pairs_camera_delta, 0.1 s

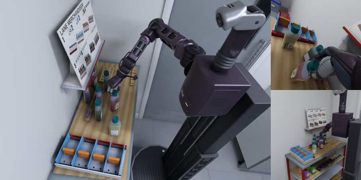R -125 15 1010, -12 67 73, -78 39 -50, 28, tips 13 18 104, 20 58 105, 6 58 105, -9 35 47, -18 35 43. Base. Camera 954, 12 -67 -73

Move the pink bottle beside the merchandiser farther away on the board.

position x=+7 y=-24 z=+22 rotation rx=+0.2 ry=+0.0 rz=-0.4 grip=-15 thumb thumb_x=+1 thumb_y=+16 thumb_z=-4 index index_x=-1 index_y=-8 index_z=-2 middle middle_x=+0 middle_y=-7 middle_z=-3 ring ring_x=+0 ring_y=+0 ring_z=+0 little little_x=+0 little_y=+0 little_z=+0 | base forward=+0 left=+0 turn_left=+0.0
